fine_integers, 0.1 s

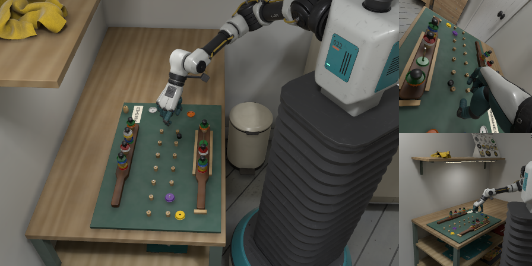R 365 -412 65, 0 0 -100, 86 50 0, 24, tips 16 20 107, 16 74 108, 6 44 74, -10 40 66, -22 39 59. Base. Camera 837 521 1048, -37 -60 -71, -85 53 0
36455,-41216,6469,-15630,-27213,53,2426,1582,1975,10659,1631,7424,10784,644,4377,7419,-995,4044,6631,-2158,3889,5933,0,0,0

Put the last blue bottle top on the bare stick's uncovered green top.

34972,-46788,4703,-14830,-27752,39,2430,1583,1972,10661,1623,7428,10778,645,4378,7429,-998,4053,6645,-2134,3888,5933,-4,-1,-1
